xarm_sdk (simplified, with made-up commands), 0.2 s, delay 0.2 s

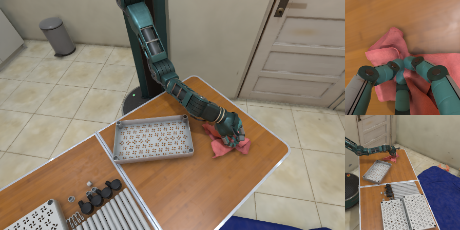R 518 486 715, 11 44 -89, 2 -90 -44, 0, tips 0 -5 154, 9 5 156, -7 4 154. Camera 904 305 1394, -58 -11 -81, -14 99 -3
arm.set_servo_cartesian([517.6, 485.6, 715.4, -153.9, -6.4, -1.6])
arm.set_gripper_position(0)
arm.move_thumb(0.0, -5.3, 153.6)
arm.move_index(8.8, 5.1, 155.7)
arm.move_middle(-7.1, 4.1, 153.6)

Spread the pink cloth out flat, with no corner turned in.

arm.set_servo_cartesian([517.5, 485.7, 715.2, -153.9, -6.4, -1.6])
arm.set_gripper_position(35)
arm.move_thumb(0.0, 9.1, 145.4)
arm.move_index(-12.2, -6.9, 141.5)
arm.move_middle(9.3, -5.5, 142.5)
